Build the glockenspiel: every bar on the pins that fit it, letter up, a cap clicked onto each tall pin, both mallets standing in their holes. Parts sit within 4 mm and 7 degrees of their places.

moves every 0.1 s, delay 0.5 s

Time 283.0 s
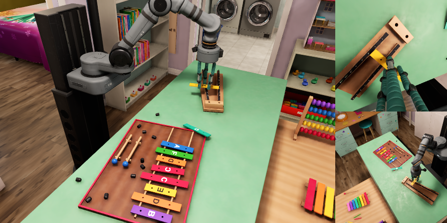C536 R553652515499600500483500402037e499557513

R516499543500497499500
R512503530
R507507516
R503506506
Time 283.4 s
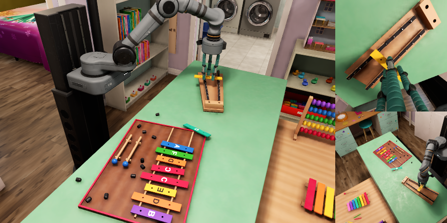C536 R561651537499600500486499401037e506563526

hold
hold
hold
hold
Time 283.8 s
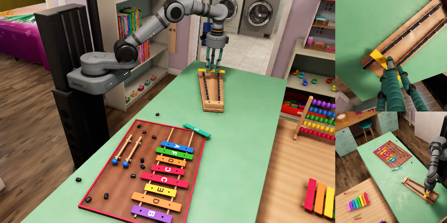C536 R568651554499600499490499401037e512571539

hold
hold
R500501499
R500502497500499500500
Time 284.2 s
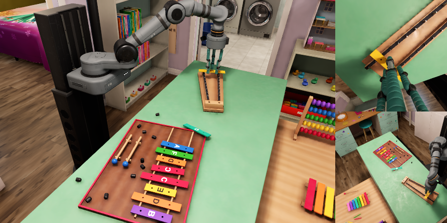C536 R569653556500600500490500401037e513572540

R501504496
R501504496
R500505497
R499505499
R500505500
R500505501
R500506501
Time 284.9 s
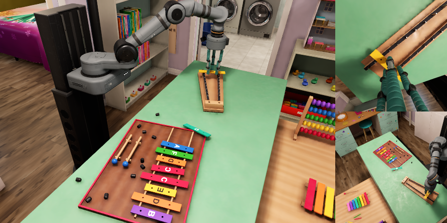C536 R569654555500600500490500400037e513573539

R500506500
R500506499
R500504500
hold
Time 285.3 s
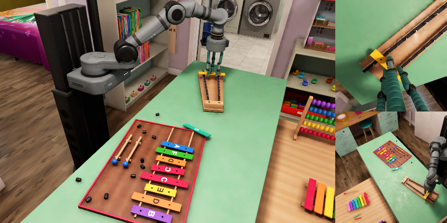C536 R569656554500600500490500400037e513573538

hold
hold
R500500499499500500510
R500500500499500500509
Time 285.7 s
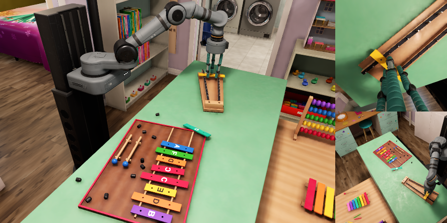C536 R569658554499600500490500400037e514574538

hold
R500500500
R500498499
R500490499
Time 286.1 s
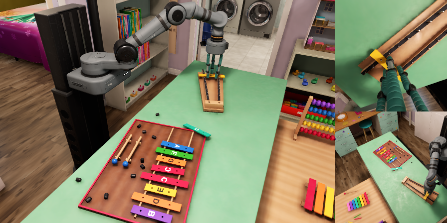C536 R569659554500600500490500400037e514574538

R499482496
R493482482500501500500
R487487466
R483493454501502500500
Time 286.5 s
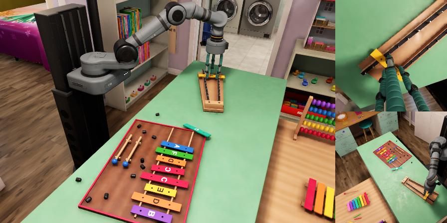C536 R569659554500600499490499400046e514574539

R481498451501502500500
R481501451500502500500
R481502451499502501500
R481502450500503501500
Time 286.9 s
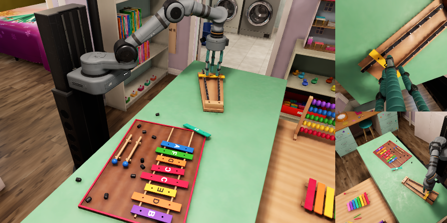C536 R567653549500600499490499401046e512570537

R481502449
R481501449500502501500
R482501450499502501500
R482502450499502500500
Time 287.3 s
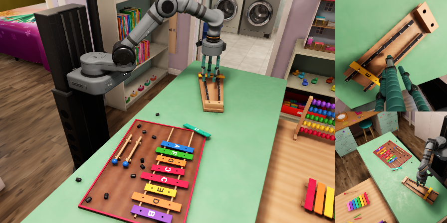C536 R559652528501600500487500401046e504561523

R481502450500502500500
R481501450500503500500
R481501450500503501500
R481502450499502501500
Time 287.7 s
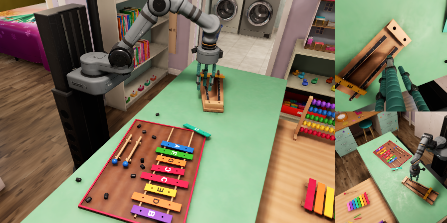C536 R551652507500600500484500401046e497557510

R481502450499502500500
R481502450500502500500
R481501450500502500500
R481502449499503500500
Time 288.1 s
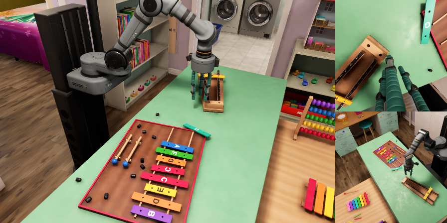C536 R542653485500600500480500402046e491554498

R481502450
R481502450500502501500
R481501450500502500500
R481502450499503500500
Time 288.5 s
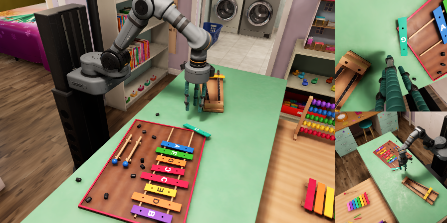C536 R534654464500600500477500403046e486554486

R481502451
R482502453499502500500
R484503458500502500500
R489506471
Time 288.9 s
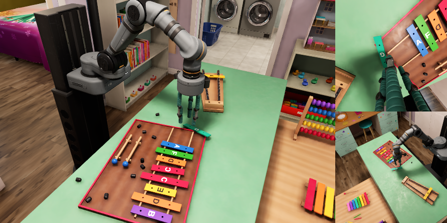C536 R526655442500600500474500403046e482557474

R494509485499501500500
R498506495
hold
R500499499500500500500
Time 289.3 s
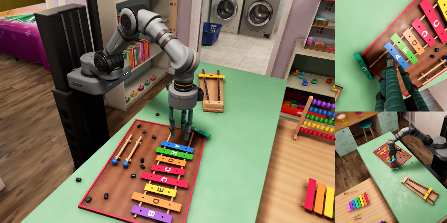C536 R518656422500600500471500404046e478561461

hold
R501500500
hold
hold
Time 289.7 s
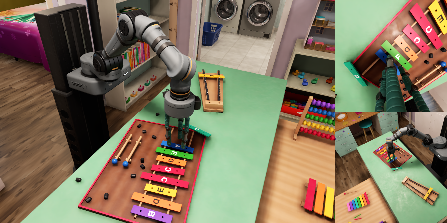C536 R516658416500600500470500405046e477564456

hold
R500502500504500498500
R499503500509501497500
R498505499514502496500
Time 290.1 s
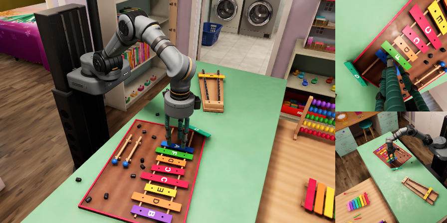C536 R516658416500600500470500405046e477565455

R499505500516501495500
R500505501516501494500
R500504501513501495500
R500505500508501497500
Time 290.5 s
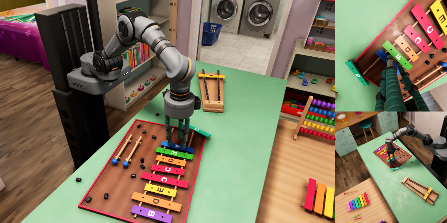C536 R516658416501600504470504405046e477565455

R500506500
R500505501
R500503500
R499502497498500501500
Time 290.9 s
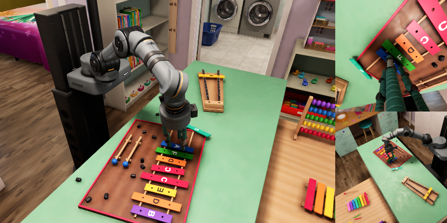C536 R516660416508596526469527409046e475574444

R499502494495500502500
R500503497490500503500
R501503501485500505500
R501503503482500506500
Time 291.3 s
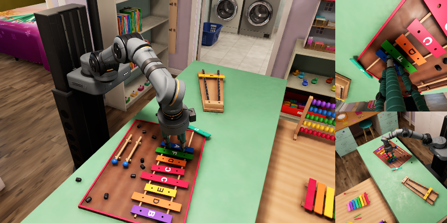C536 R515662416510595530469532411046e474578440

R502503503482500506500
R501502501489500504500
R500501500496500502500
hold
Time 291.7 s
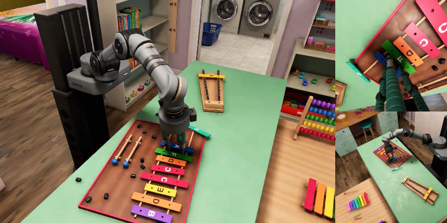C536 R515663415507598520468522408046e475576443

R500500500
R500499500500500500484
R500500500
hold
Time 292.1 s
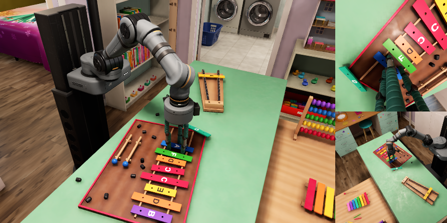C536 R515664416500600500467500406046e479567454

hold
hold
hold
R500499500
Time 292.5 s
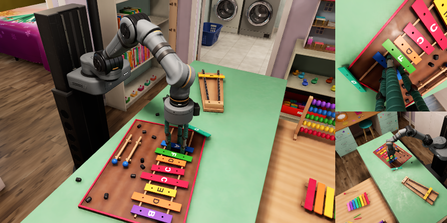C536 R515664416500600500467500406042e479566454

R501492502
R503483506500499500500
R509481519500498500500
R515483533500498500500
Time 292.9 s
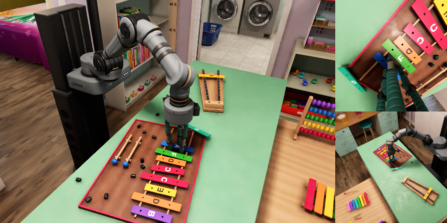C536 R515664416500600500467500406037e479566454

R520489544500498500500
R521493548500497501500
R521496549501497501500
R521497549501497500500
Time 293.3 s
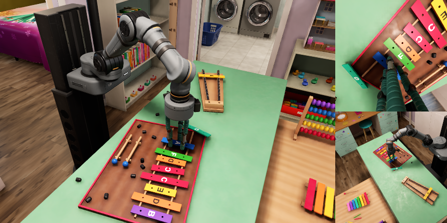C536 R516660417500600500468500405037e478565456

R521497549501497500500e507495525
R521496549501497500500
R521497549501497500500
R522497549501497500500
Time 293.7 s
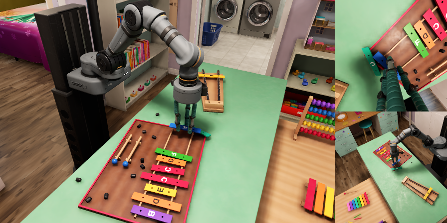C536 R525655436500600499471499404037e481559467

R522497549500497500500
R522497549500497500500
R521497549501497499500
R521497549501497499500
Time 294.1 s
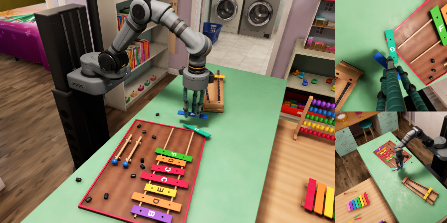C536 R533654457500600500475500403037e485557478

R521496549500497500500
R521496549500497500500
R522497549
R521497549501498499500
